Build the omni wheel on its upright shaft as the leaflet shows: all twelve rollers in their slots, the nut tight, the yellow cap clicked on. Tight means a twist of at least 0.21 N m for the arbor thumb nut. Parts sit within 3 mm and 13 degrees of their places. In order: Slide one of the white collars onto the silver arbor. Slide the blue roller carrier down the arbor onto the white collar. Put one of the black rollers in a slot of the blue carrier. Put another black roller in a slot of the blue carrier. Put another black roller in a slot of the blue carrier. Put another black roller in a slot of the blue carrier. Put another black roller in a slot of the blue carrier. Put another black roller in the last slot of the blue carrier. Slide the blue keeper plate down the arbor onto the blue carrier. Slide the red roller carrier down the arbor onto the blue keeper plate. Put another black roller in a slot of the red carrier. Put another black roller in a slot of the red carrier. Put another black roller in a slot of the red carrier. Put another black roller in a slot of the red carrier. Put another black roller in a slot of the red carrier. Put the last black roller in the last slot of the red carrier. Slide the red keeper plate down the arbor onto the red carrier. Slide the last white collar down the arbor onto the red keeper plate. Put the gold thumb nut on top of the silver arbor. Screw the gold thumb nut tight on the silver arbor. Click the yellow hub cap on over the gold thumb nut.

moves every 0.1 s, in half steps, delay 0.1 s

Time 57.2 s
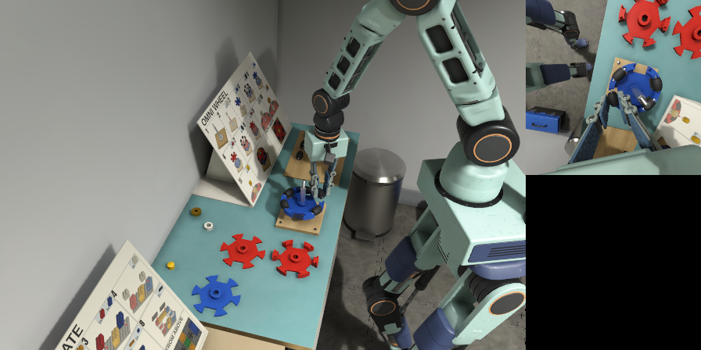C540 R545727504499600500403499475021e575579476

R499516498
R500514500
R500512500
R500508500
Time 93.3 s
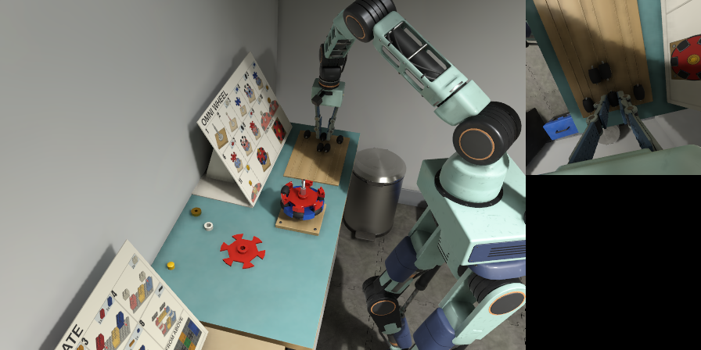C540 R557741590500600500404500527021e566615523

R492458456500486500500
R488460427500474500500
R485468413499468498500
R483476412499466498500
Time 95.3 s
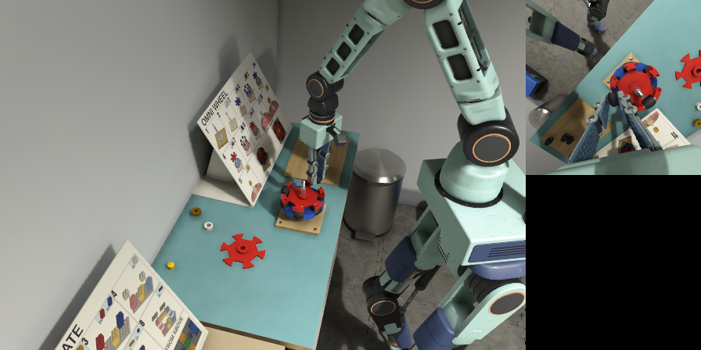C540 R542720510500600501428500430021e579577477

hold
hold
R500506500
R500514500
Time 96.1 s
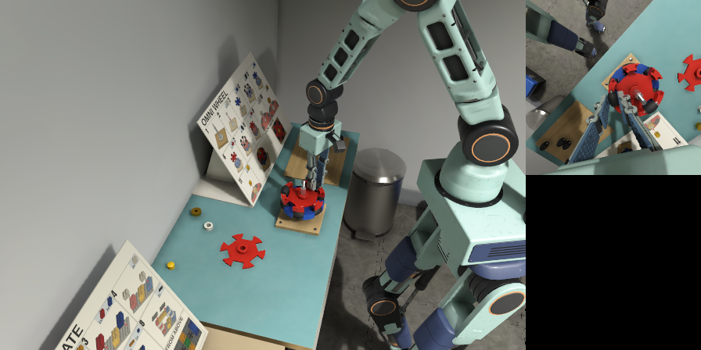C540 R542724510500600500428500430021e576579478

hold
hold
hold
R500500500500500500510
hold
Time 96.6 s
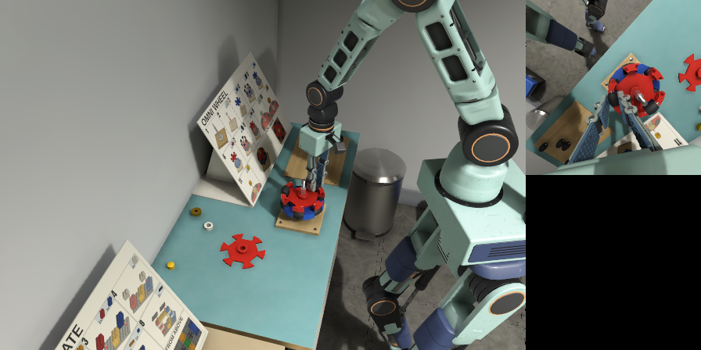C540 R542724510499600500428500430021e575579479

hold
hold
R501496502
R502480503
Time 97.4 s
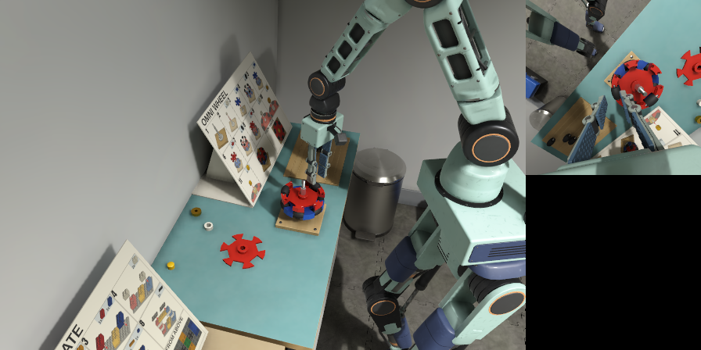C540 R544719514499600501425500434031e579577479

R531514584500534500500
R531518584500536500500
R532520586500536500500
R531520584500536500500
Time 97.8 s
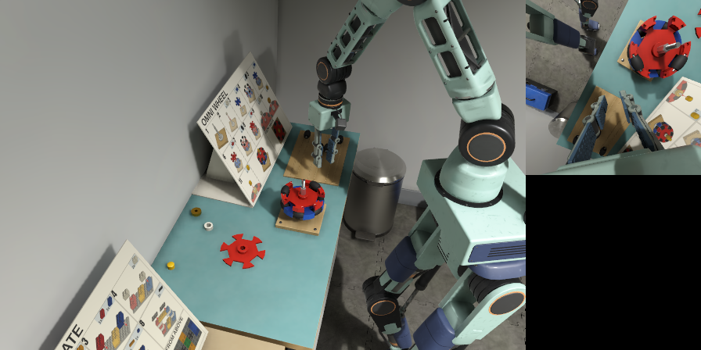C540 R551721533500600500411499454031e577580488

R531520584502536499500
R531518584503536501500e482532544
R529520586503536501500
R530520583500536500500
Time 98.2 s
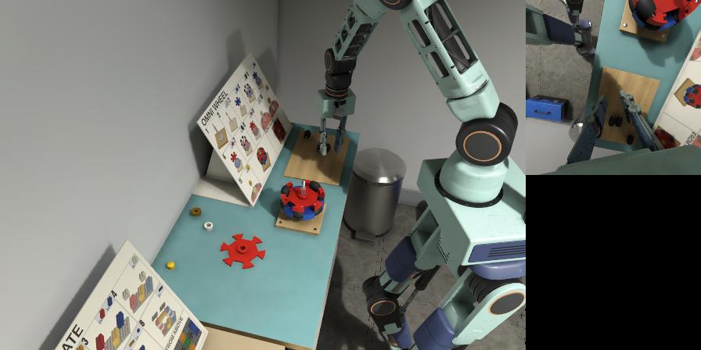C540 R558725552500600500402500481031e573587499

R531520584500536500500
R531520584503536501500
R530520583503534501500
R527520579503530501500
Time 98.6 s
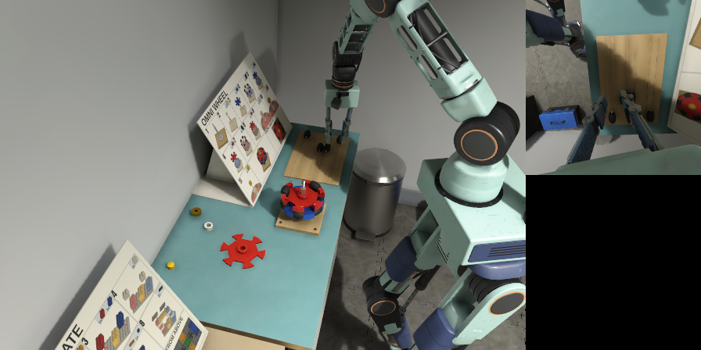C540 R564730570500600499400500508031e571596511

R526520569500524500500
R519518550500514500500
R512516530503504501500
R504510514
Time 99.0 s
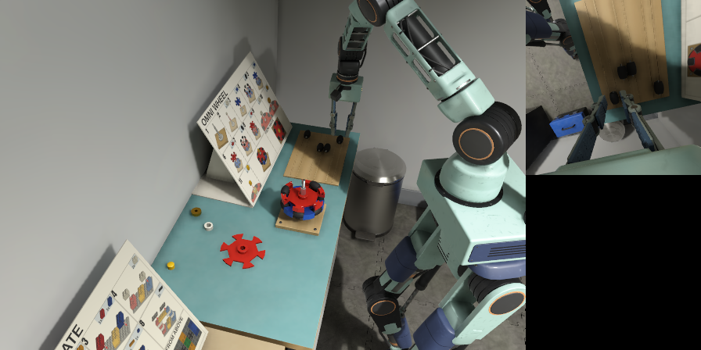C540 R570734585500600499403500526031e571605521

hold
hold
hold
R499514498500502500500
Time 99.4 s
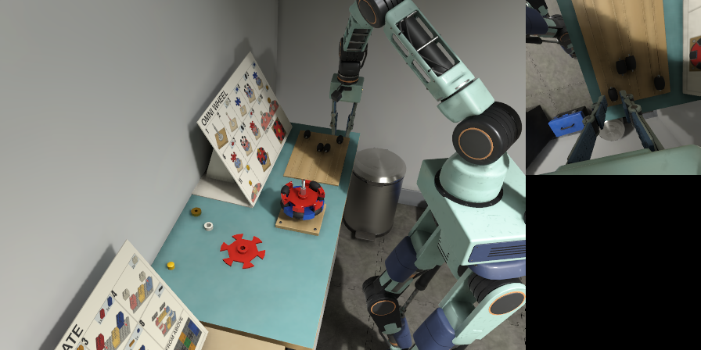C540 R571735587500600500403500526031e572606522

R501528497
R502530499
R500522500
R500512500
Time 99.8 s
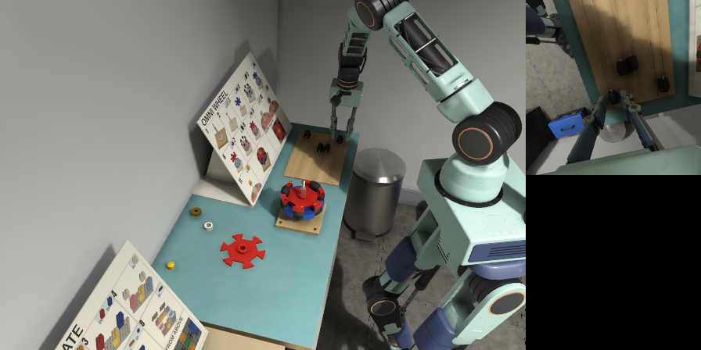C540 R571740587500600500404500527031e571608524

hold
hold
hold
R500500500500500500469
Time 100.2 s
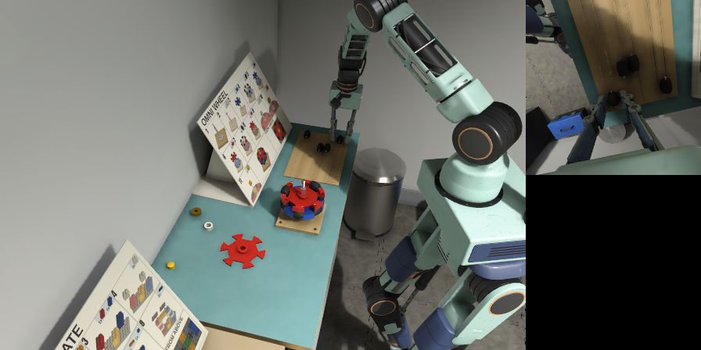C540 R571741587500600500404500527031e571609524

hold
hold
hold
R499496498
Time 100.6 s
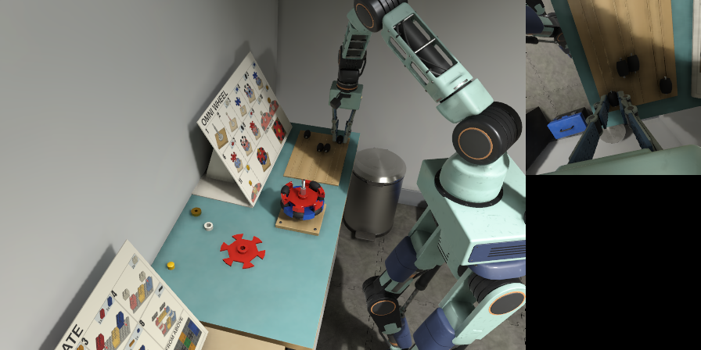C540 R571741587500600500404499527021e571609524

R495482491500502500500
R489468478500504500500
R475464455500514500500
R463466431500526500500
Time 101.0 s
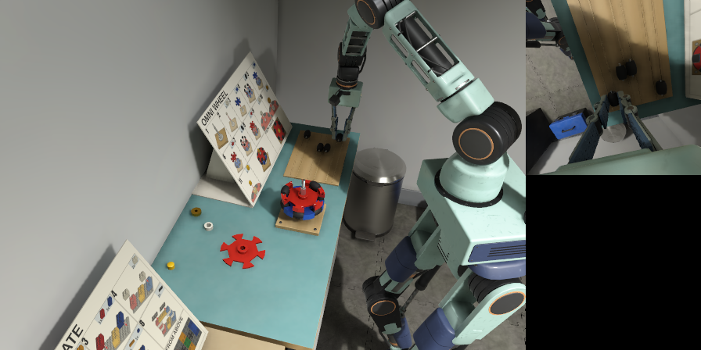C540 R569737583499600501404499530021e571606522

R456470421499534498500
R455476419499536498500
R456480421499536498500
R456478421498536501500
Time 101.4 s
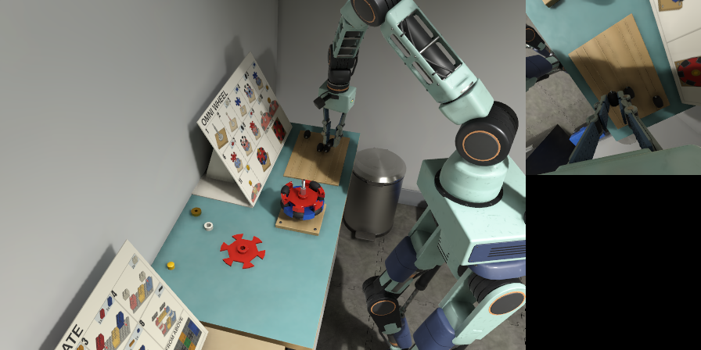C540 R559731566500600501415499553021e566598507

R456478421498534501500
R459478422498534501500
R455478419497536499500
R456478421499536498500
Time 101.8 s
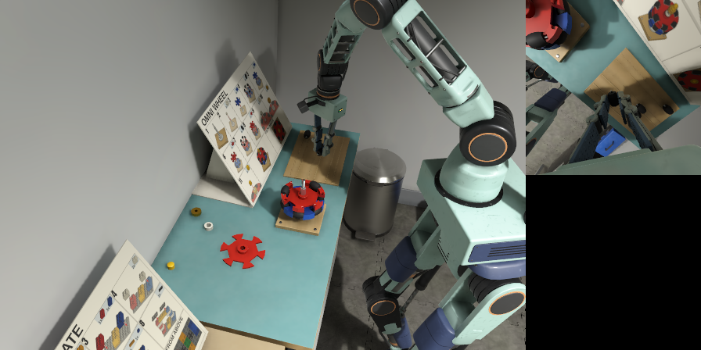C540 R550726548499600501432499574021e563592491

R456480421500536500500
R456478421498536501500
R458478420497536499500
R456480421499536498500
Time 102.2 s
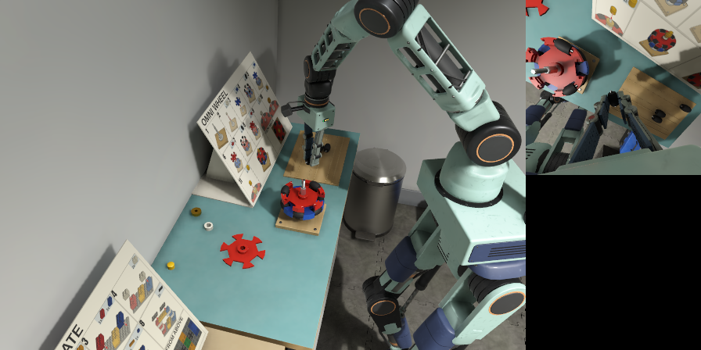C540 R540721531499600500455500589021e562589474

R457486423500530500500
R463494431498522501500
R476504454498514501500
R486512473
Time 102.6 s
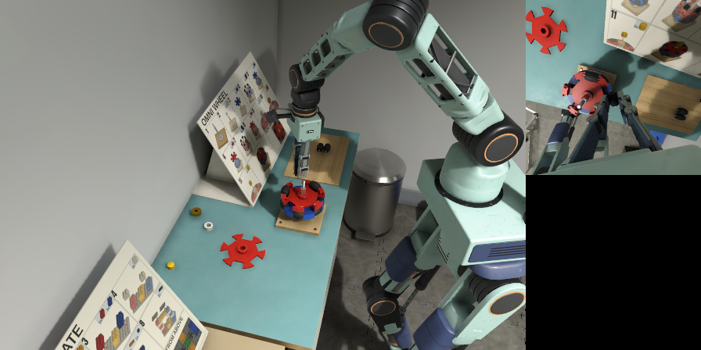C540 R531718515499600500474500597021e563588460

R494510490500502500500
hold
R500500500
hold
R500502500
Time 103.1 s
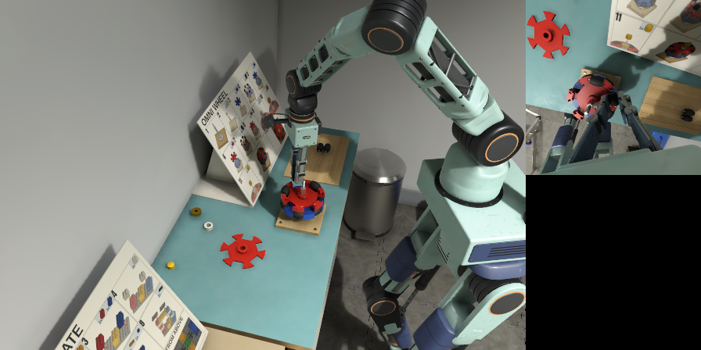C540 R530720513500600500476500597021e562589458

R500506500e493506497
R502512499e490510499
R502516499500498500500
R500516500
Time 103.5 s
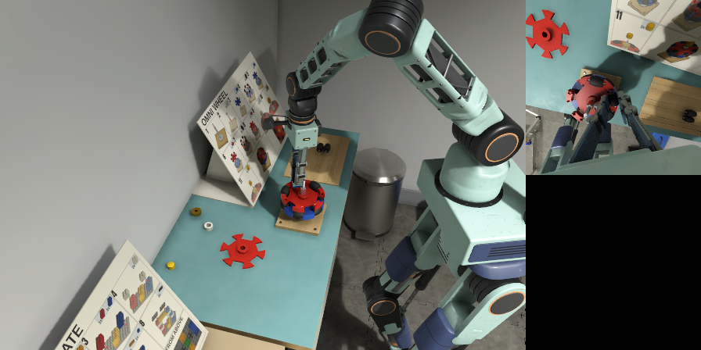C540 R530722513500600500476500597021e561590457

R500512500
R500508500
hold
hold
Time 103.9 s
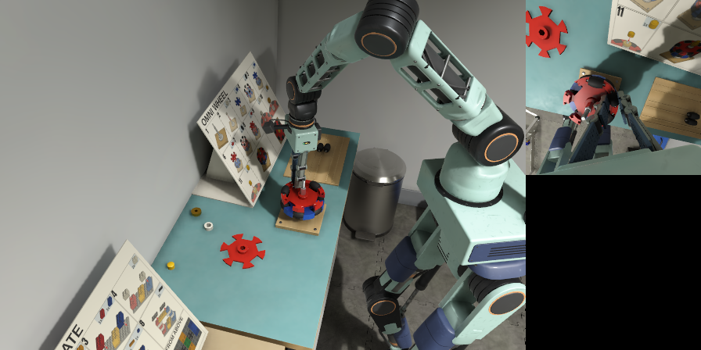C540 R530724513500600500475500597021e559592458

hold
R500500500500500500510
hold
hold
hold
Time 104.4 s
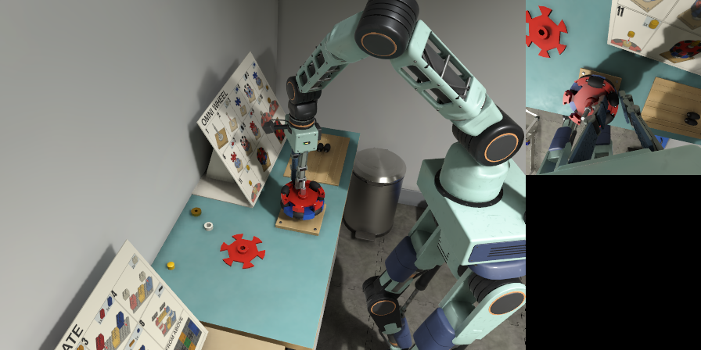C540 R530724513500600500475500597030e559592458

R499490503
R501470506
R505464527500492500500
R511478564500482500500
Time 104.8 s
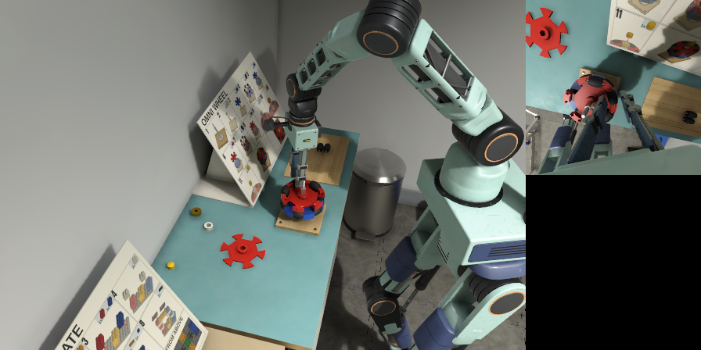C540 R530721514500600500475500597031e561590458

R514496588500472500500
R514510592500466500500
R515516589500464500500
R515518589500464500500
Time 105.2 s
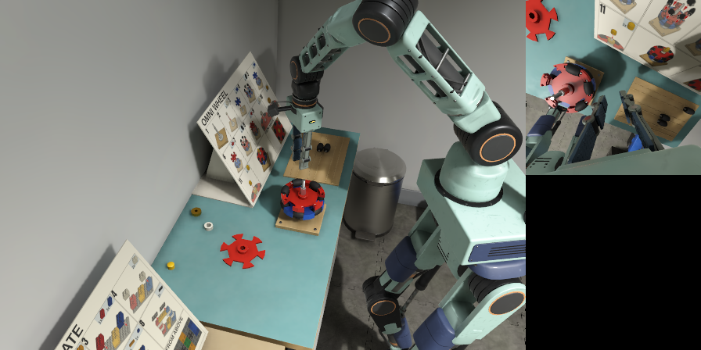C540 R533719530499600500457500590031e560591470

R515520587500464500500
R515520587501464502500
R514518588501464502500
R514518588503464501500
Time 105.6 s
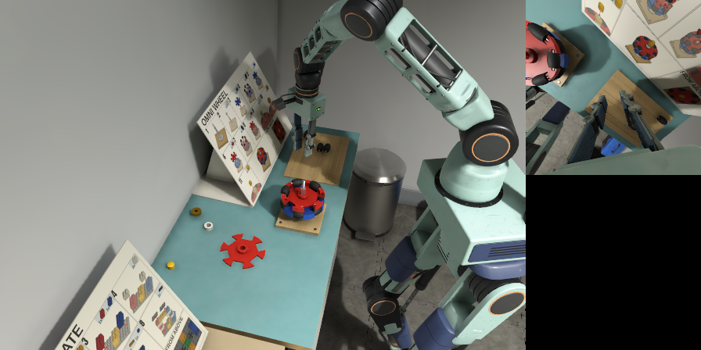C540 R537724550500600499434500575031e557596487

R514520588502464499500
R514520588500464500500
R515520589501464502500
R514520588501464502500
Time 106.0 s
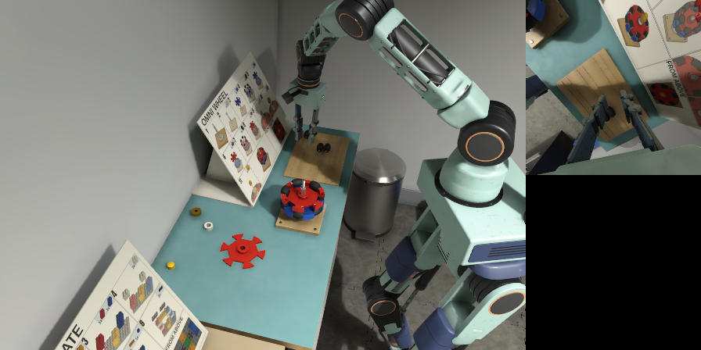C540 R540728569500600499415501553031e558604503

R513520583501468502500
R513520579503474501500e510544555
R511520564503480501500e507542542
R506518544
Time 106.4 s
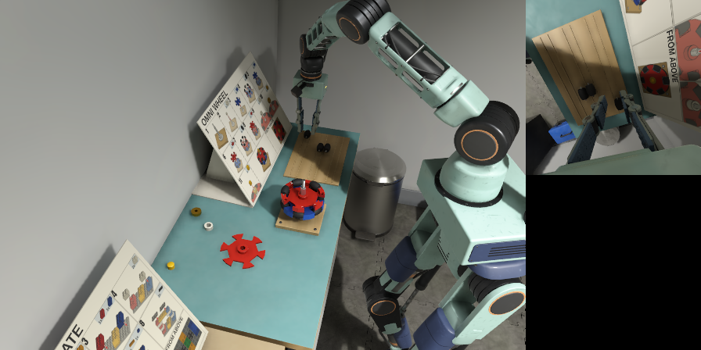C540 R543732588500600499405500531031e561614517

R503514524501498502500
hold
hold
hold
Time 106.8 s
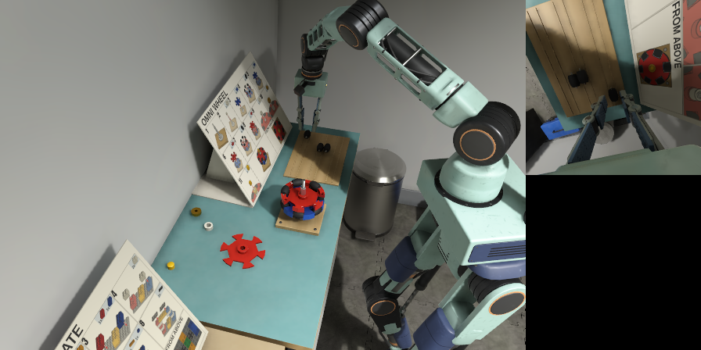C540 R544735594500600500404500527031e562618522

R500514500
R501528502
R501530502
R500522500
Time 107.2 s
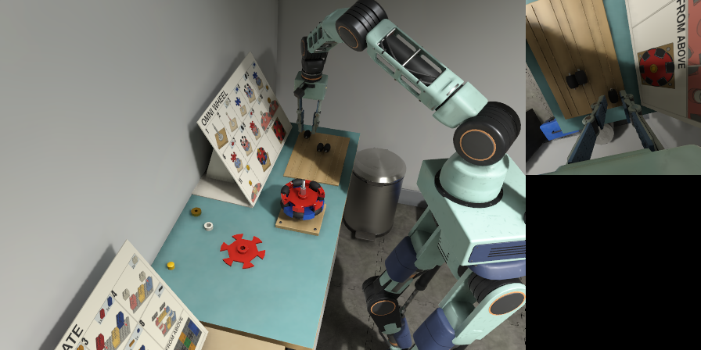C540 R544738594500600500404500527031e562620523

R500512500
R500504500
hold
hold
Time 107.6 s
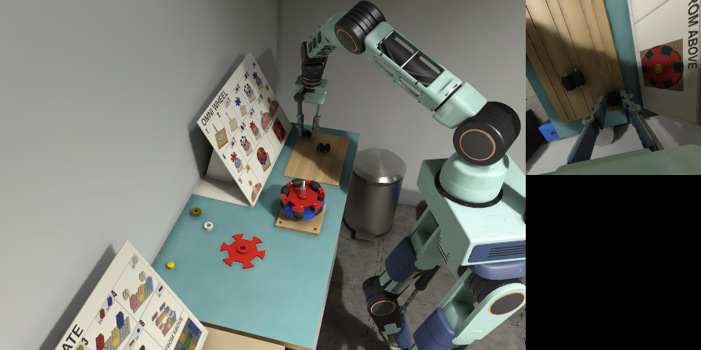C540 R544741594500600500404500527031e561622523

R500500500500500500469
hold
hold
hold
hold
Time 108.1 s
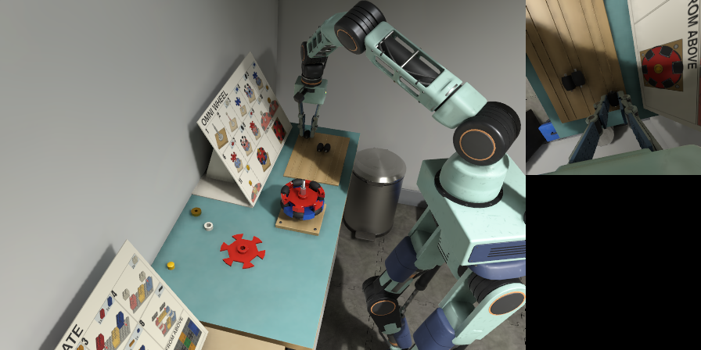C540 R544741594500600500404500527021e561622523

hold
R501490495
R501474486
R502464461500506500500
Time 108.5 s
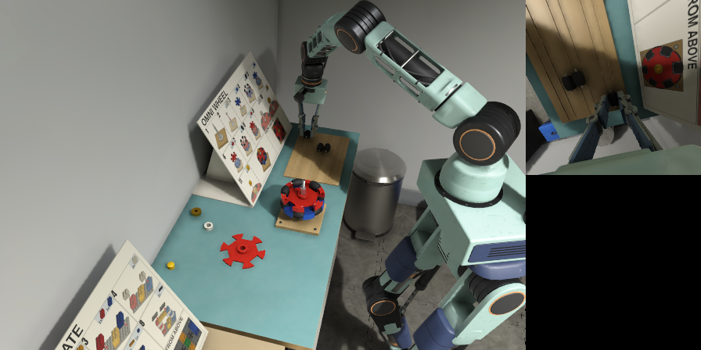C540 R544741594500600500404500527021e561621523

R504462430500514500500
R504466406500520500500
R504470399499526498500
R507474400498530497500
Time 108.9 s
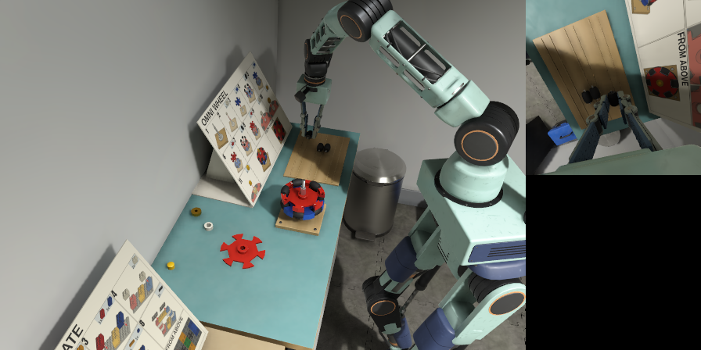C540 R545733580498600501407498536021e561608512

R507474400499530498500
R506474398497530499500
R506474398497530499500
R505476401499530498500
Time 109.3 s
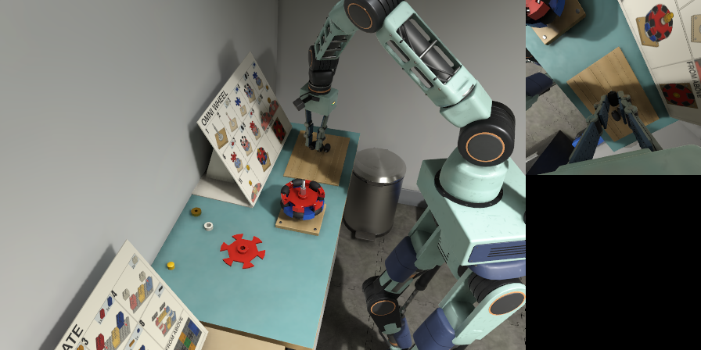C540 R546727557499600501417498556021e561596496

R504476399499530498500
R504474399497530499500
R506474398497530499500e522468421
R505476401497530499500
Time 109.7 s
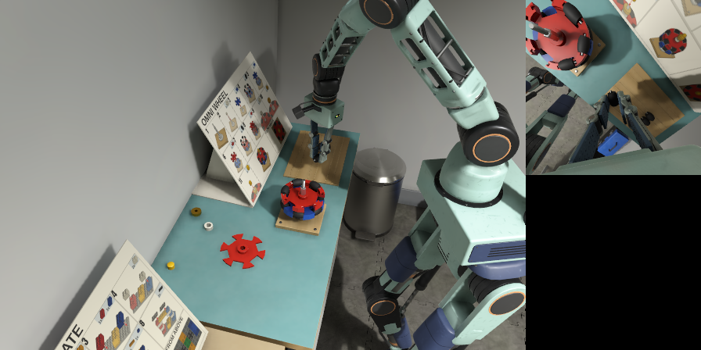C540 R547721535499600501433499574021e566586479

R505476401499528498500
R502476400499528498500
R497476399499530498500
R483476403497530499500
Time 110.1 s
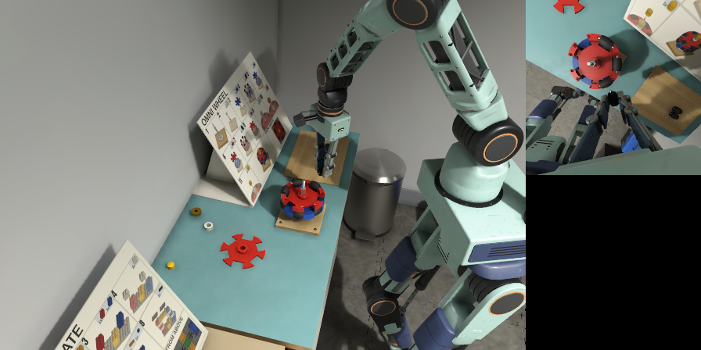C540 R548716513499600501451499587021e574579461

R464478410497530499500
R454496425497526499500
R455524445500518500500
R466540467500510500500
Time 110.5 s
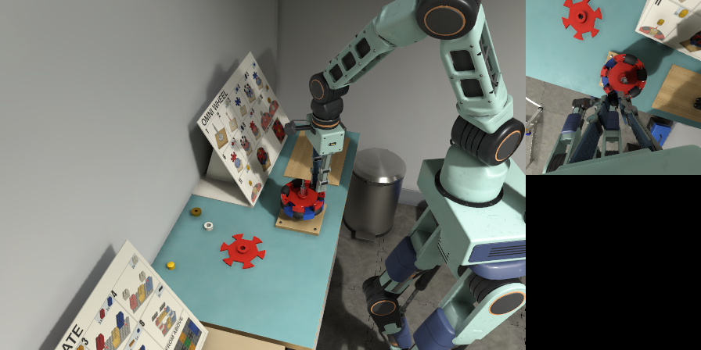C540 R541712493500600500471500596021e579578447

R484538486498506501500
R496524498
hold
hold
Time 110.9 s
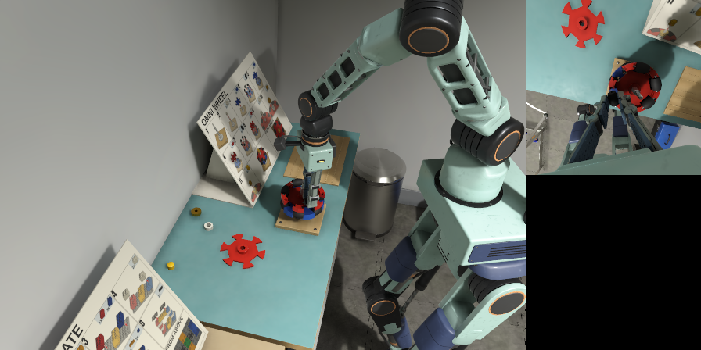C540 R537720489500600500476500597020e573583444

hold
hold
R500508500
R499514498
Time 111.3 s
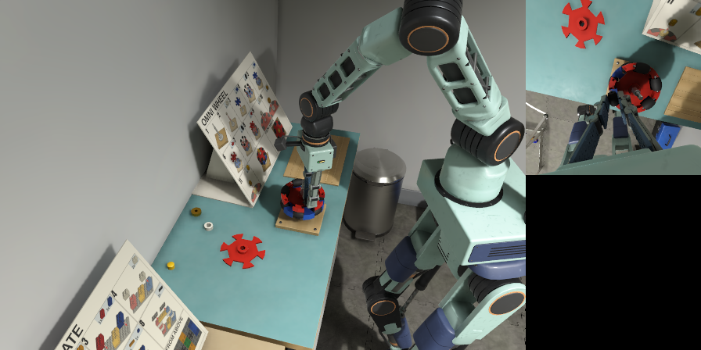C540 R537720489500600499476500597021e573583445

R497516499
R500514500
R501512502
R500508500
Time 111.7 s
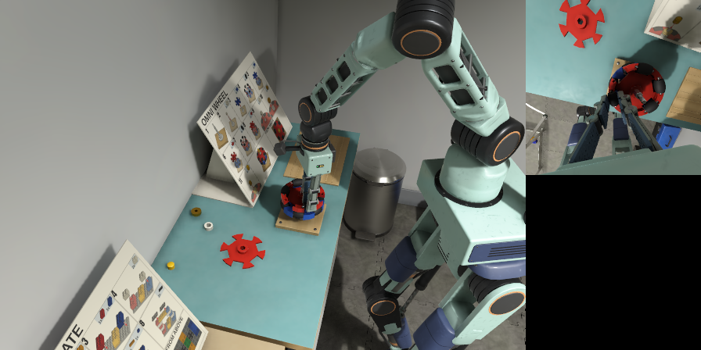C540 R537723489500600499476500597021e570585445

R500504500
R500502500
hold
hold
R500500500500500500510
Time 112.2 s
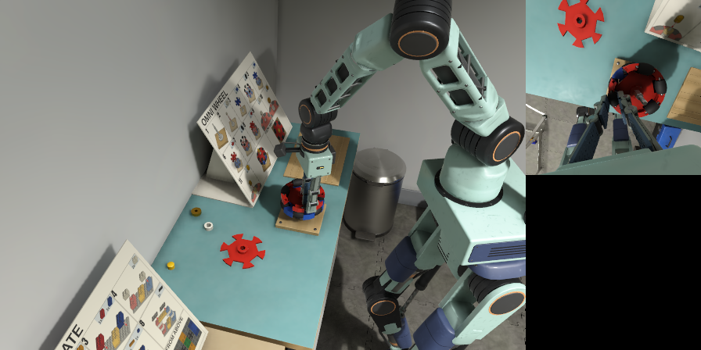C540 R536724489500600499476500597021e569585446

hold
hold
hold
R500496500
